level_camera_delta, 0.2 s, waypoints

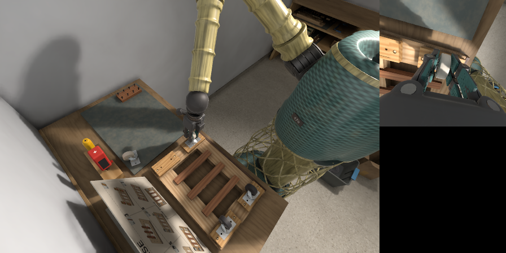R 63 708 454, -1 100 0, 72 0 69, 26. Base. Camera 1652, 6 81 58, 100 -8 0

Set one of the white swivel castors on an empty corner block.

R500504500500500500476 B500500500
